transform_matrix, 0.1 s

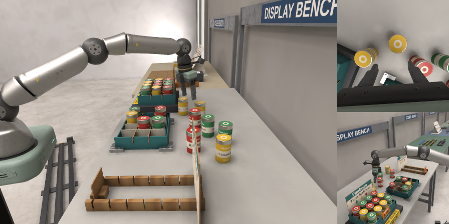R 764 144 130, 12 3 -99, 29 -96 0, 70. Base. Camera 467 -835 449, 18 91 -36, 98 -21 -5
matrix: 0.950 0.285 0.124 0.764 0.283 -0.958 0.035 0.144 0.129 0.002 -0.992 0.130; gripper: 0.070
base: 0.000 0.000 0.000

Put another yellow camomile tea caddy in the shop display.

matrix: 0.944 0.235 0.231 0.801 0.229 -0.972 0.053 0.142 0.237 0.003 -0.971 0.125
